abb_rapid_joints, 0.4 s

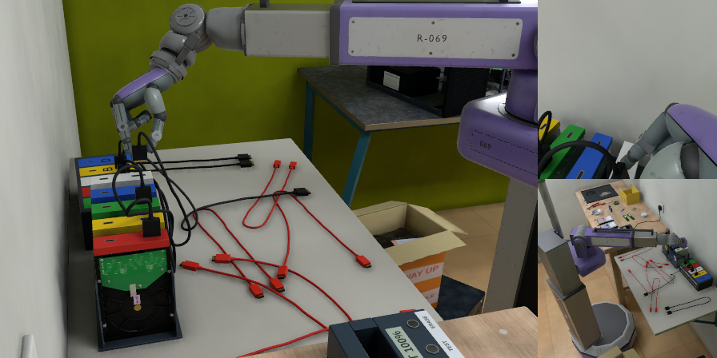R joints 47 87 125 45 -68 -27, 605 -370 213, 18 50 -85, 94 -34 0, 2, tips 14 32 122, 15 65 123, 7 32 70, -7 29 64, -17 31 57. Torso joints 705. Base. Camera 971 518 604, -52 -74 -43, -82 57 2
MoveAbsJ [47.4,87.2,124.9,45.0,-68.4,-26.9], vmax, fine, tool0;
g_MoveTo 2.1;
Set_thumb [14.0,31.7,121.6];
Set_index [15.3,65.1,122.6];
Set_middle [6.9,32.4,70.1];
Set_ring [-7.5,28.7,63.9];
Set_little [-16.9,30.9,56.5];
Set_torso [704.7];
Set_base [0.0,0.0,0.0];

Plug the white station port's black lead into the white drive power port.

MoveAbsJ [47.0,85.8,127.8,46.3,-67.4,-27.4], vmax, fine, tool0;
g_MoveTo 0.0;
Set_thumb [16.1,39.9,119.5];
Set_index [16.2,58.5,121.6];
Set_middle [6.8,32.4,70.7];
Set_ring [-7.8,28.9,62.4];
Set_little [-15.7,31.1,57.1];
Set_base [0.0,-0.1,0.0];
